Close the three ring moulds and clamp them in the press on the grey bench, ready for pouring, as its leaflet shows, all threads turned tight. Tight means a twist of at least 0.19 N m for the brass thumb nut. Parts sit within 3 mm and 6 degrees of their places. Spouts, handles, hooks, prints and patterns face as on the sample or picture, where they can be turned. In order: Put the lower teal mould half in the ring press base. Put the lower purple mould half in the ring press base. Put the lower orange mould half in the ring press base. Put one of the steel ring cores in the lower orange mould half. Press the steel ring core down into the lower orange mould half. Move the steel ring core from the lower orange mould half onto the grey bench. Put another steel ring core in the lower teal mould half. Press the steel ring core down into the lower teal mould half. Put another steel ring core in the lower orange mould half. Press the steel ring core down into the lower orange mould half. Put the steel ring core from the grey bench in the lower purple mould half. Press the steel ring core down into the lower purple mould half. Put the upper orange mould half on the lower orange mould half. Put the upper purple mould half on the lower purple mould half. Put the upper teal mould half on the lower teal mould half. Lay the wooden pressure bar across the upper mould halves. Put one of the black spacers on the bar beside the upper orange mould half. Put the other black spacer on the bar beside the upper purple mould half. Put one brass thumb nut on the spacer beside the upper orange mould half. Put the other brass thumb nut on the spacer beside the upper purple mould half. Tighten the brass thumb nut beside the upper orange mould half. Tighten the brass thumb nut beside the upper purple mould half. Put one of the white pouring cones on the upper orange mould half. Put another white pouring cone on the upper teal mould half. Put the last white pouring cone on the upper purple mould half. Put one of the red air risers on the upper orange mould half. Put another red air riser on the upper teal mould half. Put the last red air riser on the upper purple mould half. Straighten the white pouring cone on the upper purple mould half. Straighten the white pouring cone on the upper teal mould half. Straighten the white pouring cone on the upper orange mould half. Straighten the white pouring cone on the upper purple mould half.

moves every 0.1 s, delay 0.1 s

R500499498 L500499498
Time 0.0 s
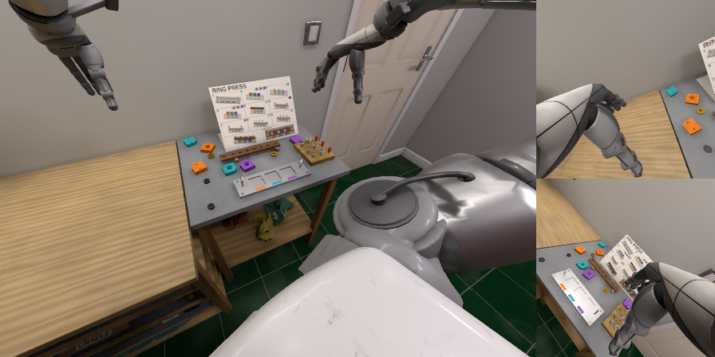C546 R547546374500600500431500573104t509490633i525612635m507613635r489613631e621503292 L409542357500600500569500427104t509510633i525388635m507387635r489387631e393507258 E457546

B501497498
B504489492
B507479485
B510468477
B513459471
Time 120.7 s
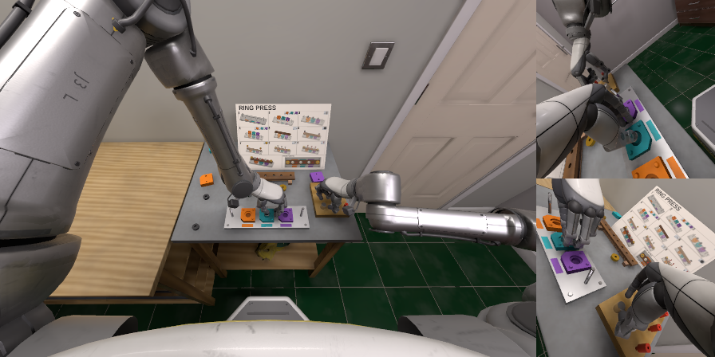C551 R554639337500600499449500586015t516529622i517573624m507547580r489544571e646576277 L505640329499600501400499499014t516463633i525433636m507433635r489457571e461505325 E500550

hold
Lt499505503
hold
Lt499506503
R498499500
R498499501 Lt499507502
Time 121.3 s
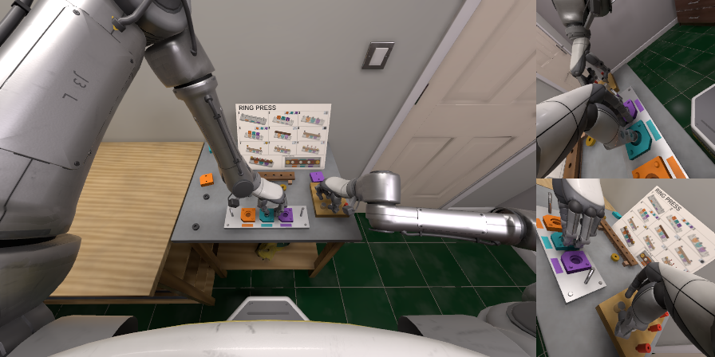C550 R554639337500600499449500586015t516529622i517573624m507547580r489544571e646576278 L505640329498600501400498499014t516463634i525433636m507433635r489457572e461505325 E500550

hold
R499499500 Lt499508501
hold
Lt498509502
R499503500 L498509498
R499509500 L499504498
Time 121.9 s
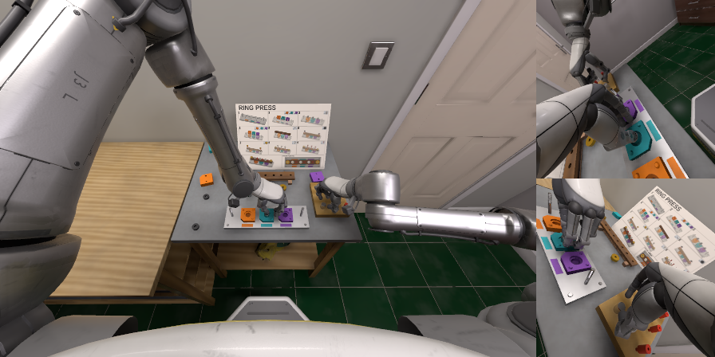C550 R553639337500600500449500586015t516529622i517573624m507547580r489544571e646576278 L505640329498600500400498499015t516464634i525433636m507433635r489457571e461505325 E500550

R499510500 L499500498t498509502
R498508499501500499500t500501500i500499500 L499496498
R498504499t501504500i501496500 L498490498
R499502499t501505500i501495500 L497484498t500499499
Rt501505500i501495500 L490481499t501494499
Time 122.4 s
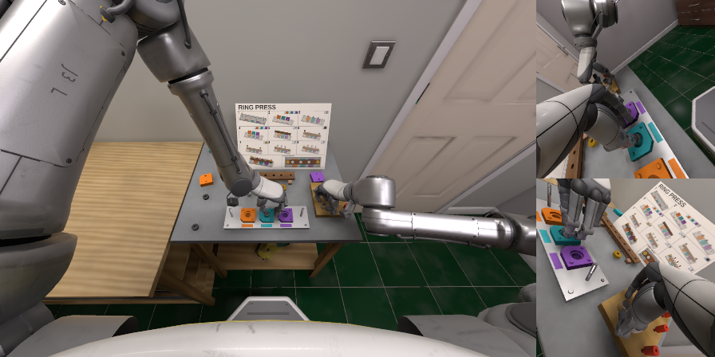C551 R553643337501600500449500586013t516531622i518571624m507547580r489544571e645579276 L505637328499600500400499499023t515472636i525433636m507433635r489457572e460502323 E500550

Rt501505500i500495500 L481480501
Rt501505500i500495500 L468483503t501496499e445492500
Rt501505500i500495500 L457487504e429499499
Rt500501499i500498499 L450492504e428504496
Rt500504498i501495497m500500499r500500498 L449495505e428507491
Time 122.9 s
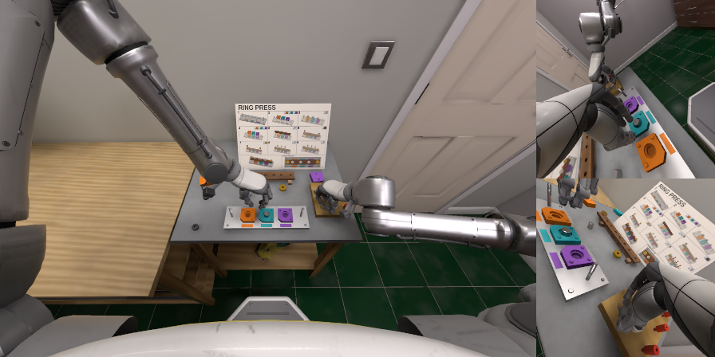C551 R553643337500600500449500586005t517536623i518566625m507547580r489544571e645579276 L489628330500600500400500499017t516466634i525433636m507433635r489457571e439496321 E500550

R499495498500499500500t500507497i501493496m500500496r500500497 L449496504e418515485
R498488499500498500500t500507498r500500497 L450496504
R490483502500495500500t500507498m500500497r500500497 L451498504e393548464
R479482506500493500500t500507498m500500497r500500497 L450499504e406553458
R465485510500492500500t500507498m500500497r500500497 L454500504
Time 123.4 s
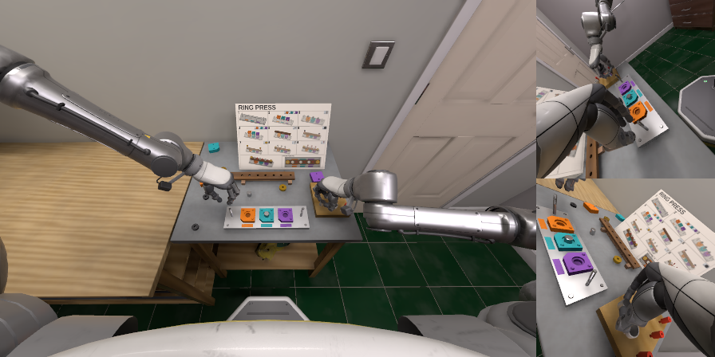C551 R551638337500600500445500583004t517536622i518565623m507547576r489544568e645576278 L463626333499600500400499500017t516466634i525434636m507433635r489457572e392507310 E500550

R455490513500492500500t500506498m500500497r500501497 L464502503
R450495513500491500500t500506498m500500497r500501497e465512545 L477505502
R448497511500491500500e461511544 L486507501
R446497505500492500500t500506498m500500497r500501497e459513539 L493505499
R445498496500492500500e458515534
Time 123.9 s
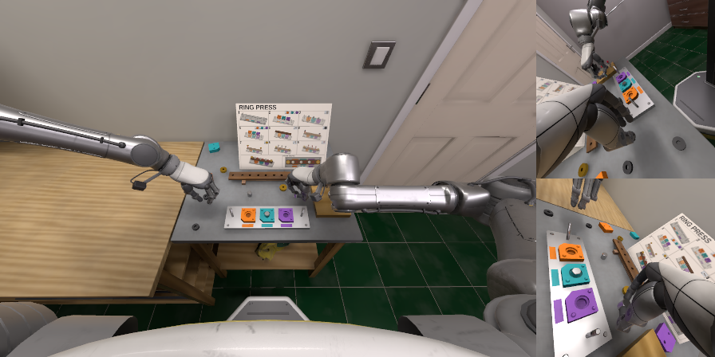C551 R525635344501600499432501573004t517536622i518566623m507547571r489545563e630581299 L448629334500600500400500500017t516466634i525434636m507433635r489457572e371521295 E500550

R445498488501491500500t500506498m500501497r500501498e458515529
R448498481501491501500e459514524
R450499477501492501500e460514520
R453502475500492500500t500506498i501493497r500501499
R460505477500491501500t500506498
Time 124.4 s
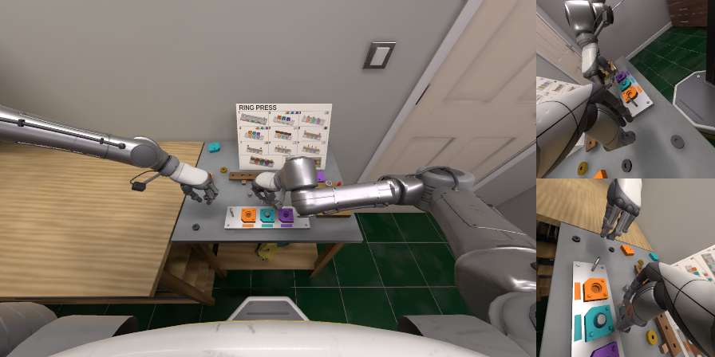C551 R496635335501600500421501562004t517536622i518566623m507548568r489546561e607589314 L448629334500600500400500500017t516466634i525434636m507433635r489457572e371521295 E500550

R468510481500491501500t500506498
R480513487500493501500t500506498
R492514493500494500500t500506498
R499510498500496500500t500506498
Rt500506498
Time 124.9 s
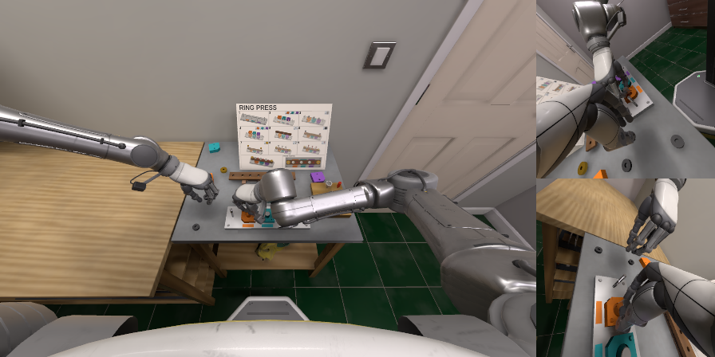C551 R484641328501600500413501550004t517536622i518565623m507548568r489547560e594595317 L448629334500600500400500500017t516466634i525434636m507433635r489457572e372521295 E500550

Rt500506498
Rt500506498
R501499499500500501500t500506498
Rt500506498
R502500499t499506498
R502503500500500501500t499506498
